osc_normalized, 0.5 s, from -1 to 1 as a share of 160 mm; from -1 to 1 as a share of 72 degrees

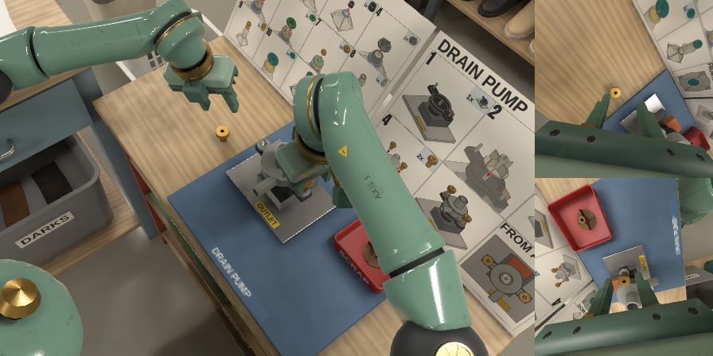R 594 -15 176, 8 6 -99, -93 37 -5, 39. L 650 228 113, 24 -13 -96, 40 -89 22, 46. Base. Camera 255 -184 831, 40 30 -87, 62 -78 2

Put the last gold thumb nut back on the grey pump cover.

[-0.149, -0.188, 0.044, -0.025, -0.153, 0.599, 0.22, -0.006, -0.010, -0.276, 0.019, 0.193, 0.431, 0.16, 0.000, 0.000, 0.000]
